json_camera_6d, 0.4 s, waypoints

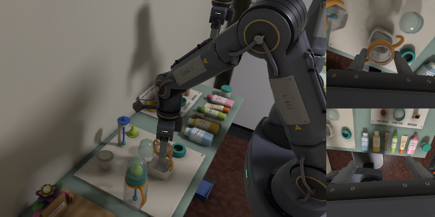R 178 -238 947, -9 83 56, 28 -52 81, 110. L 2 119 840, -9 83 56, 11 -55 83, 60. Camera 676, 9 -82 -56
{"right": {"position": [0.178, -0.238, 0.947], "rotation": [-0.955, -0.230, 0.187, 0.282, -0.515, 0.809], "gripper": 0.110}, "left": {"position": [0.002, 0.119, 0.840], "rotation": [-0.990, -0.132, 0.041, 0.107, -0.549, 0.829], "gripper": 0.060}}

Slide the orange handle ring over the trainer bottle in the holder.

{"right": {"position": [0.178, -0.238, 0.947], "rotation": [-0.955, -0.231, 0.186, 0.282, -0.516, 0.808], "gripper": 0.110}, "left": {"position": [0.001, 0.119, 0.841], "rotation": [-0.990, -0.133, 0.040, 0.107, -0.549, 0.829], "gripper": 0.074}}
